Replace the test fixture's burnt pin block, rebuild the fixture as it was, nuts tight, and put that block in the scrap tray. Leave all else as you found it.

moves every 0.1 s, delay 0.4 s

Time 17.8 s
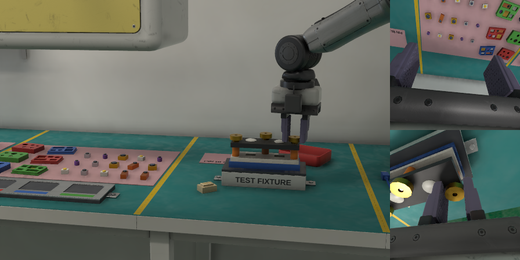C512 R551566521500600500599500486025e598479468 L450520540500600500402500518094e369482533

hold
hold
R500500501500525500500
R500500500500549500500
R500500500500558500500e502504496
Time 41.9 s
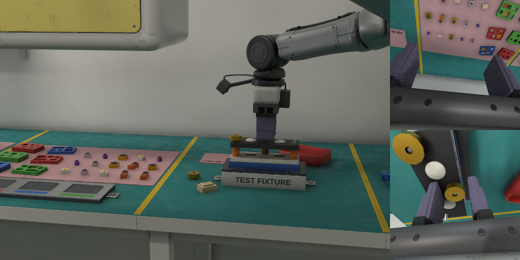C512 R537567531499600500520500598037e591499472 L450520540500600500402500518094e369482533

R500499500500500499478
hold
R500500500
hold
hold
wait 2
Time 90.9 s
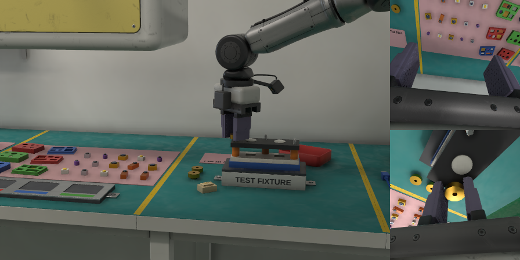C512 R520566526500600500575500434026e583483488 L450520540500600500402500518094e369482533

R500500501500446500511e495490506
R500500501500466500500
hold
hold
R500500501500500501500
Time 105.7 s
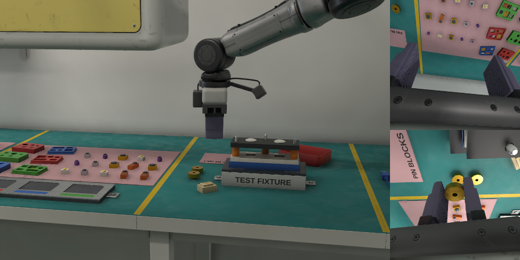C512 R509570542500600500487500401025e569489499 L450520540500600500402500518094e369482533

R491515511500553500500e486517503
R491517512500550500500e484517503
R493518510500537500500e486515502
R495519507500523500500
R498519503500512500500
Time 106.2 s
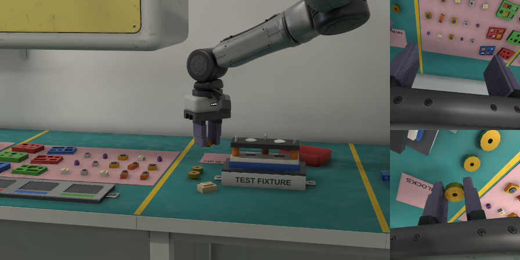C512 R505577548500600500405500468025e561498501 L450520540500600500402500518094e369482533

R499518500
R500512500
R500507500500500500512
R500503500
hold
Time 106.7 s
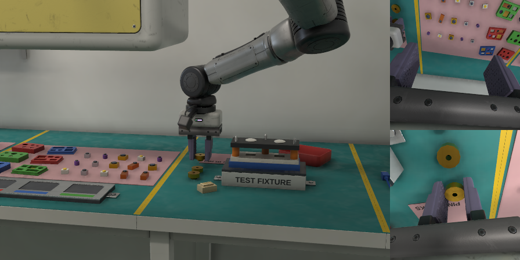C512 R502587552500600499402500518025e555506501 L450520540500600500402500518094e369482533

hold
hold
hold
hold
hold
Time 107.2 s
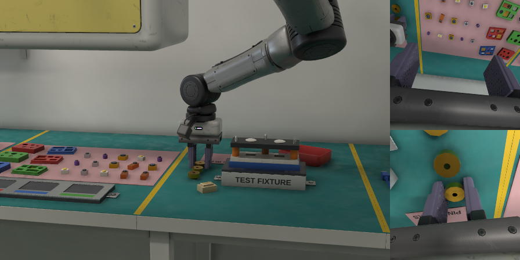C512 R502590552500600499402500519030e554507501 L450520540500600500402500518094e369482533

R500493500
R500486501
R500477501
R501473500500499500525
R504475498500497500500e511483501
R507479495500493500500
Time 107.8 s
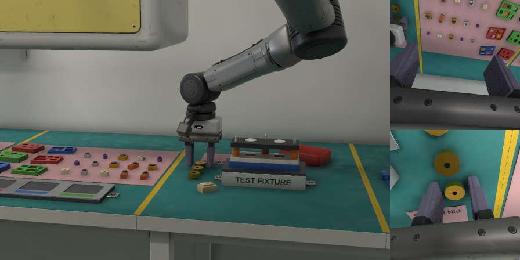C512 R502588552500600500402500518037e555507501 L450520540500600500402500518094e369482533

R516479488500483500500
R524477482500471500500
R530477479500460500500
R531479478500453500500e532477482
R531481477500450500500e531476480
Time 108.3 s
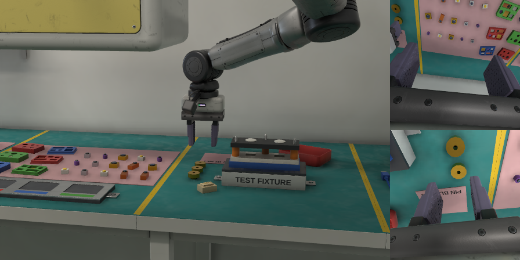C512 R504575551500600500400500510046e560499501 L450520540500600500402500518094e369482533

R531482477500449500500e529479478
R532483477500451500500e529480475
R533484477500456500500
R530489478500466499500
R524495482500478499500
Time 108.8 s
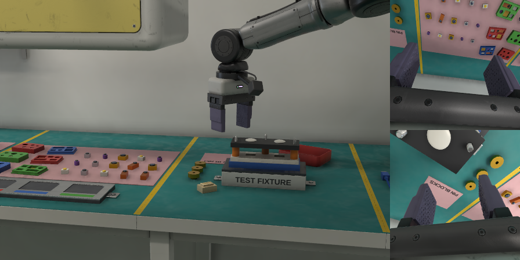C512 R520563539500600500425500433062e578487492 L450520540500600500402500518094e369482533

R514503490499489500500
R506511496499495500500
R502521499
R500526500
R499523500
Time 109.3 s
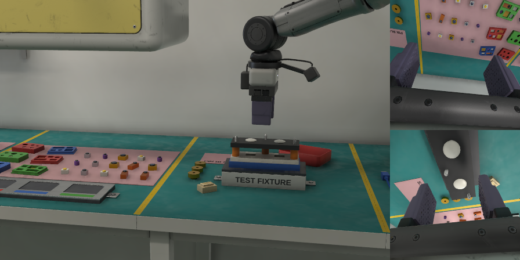C512 R536558527500600500481500402062e592480477 L450520540500600500402500518094e369482533

R500516500
R500510500
R500505500500500500460
R500502500500500500460
R500500500500500500460
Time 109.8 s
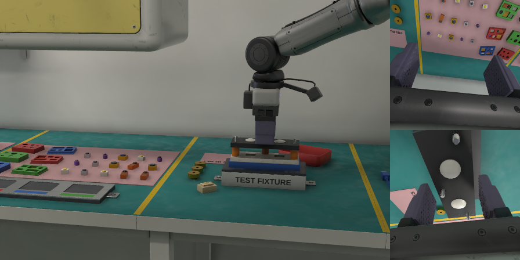C512 R536568527500600500482500402062e591485478 L450520540500600500402500518094e369482533

R500500500
R500500500500500500460
R500500500500500500490
R500500500500500500490
R500500500500500500490
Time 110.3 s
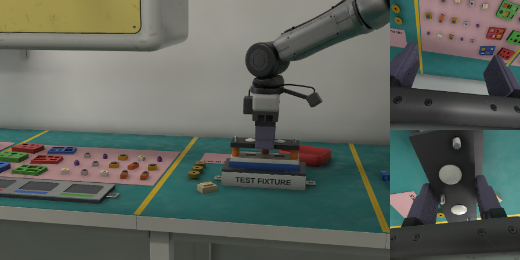C512 R536570527500600500482500402052e590487478 L450520540500600500402500518094e369482533

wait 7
R500494500
R500487500
R501480500e504486498
R502477498
R504479492
R506486484
R511495473
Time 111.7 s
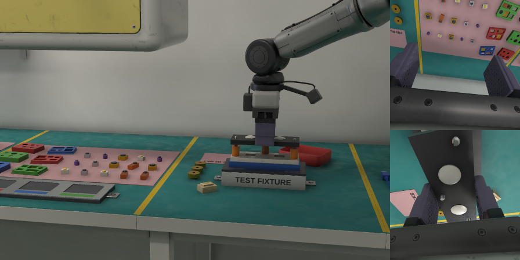C512 R536568527500600500482500402051e591485478 L450520540500600500402500518094e369482533

R516504463
R519512458
R519517457
R518521458
R518523458e511504466
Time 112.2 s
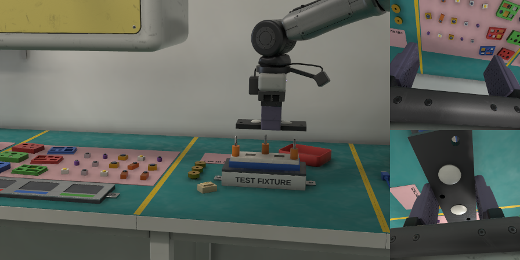C512 R540559518500600500482500402051e598480467 L450520540500600500402500518094e369482533

R517525459e509504468
R517527461e507504471
R515528465e505506475
R513527471e502507483
R508524481
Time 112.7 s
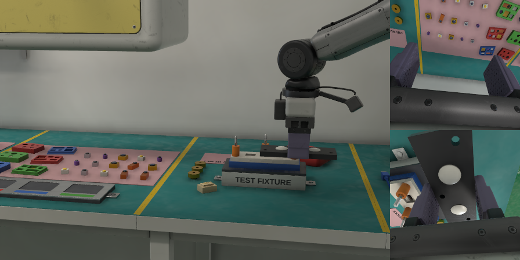C512 R550570494500600500482500402051e605483447 L450520540500600500402500518094e369482533

R504520491
R501517498
R500515500
R500511500
R501506500500501499511
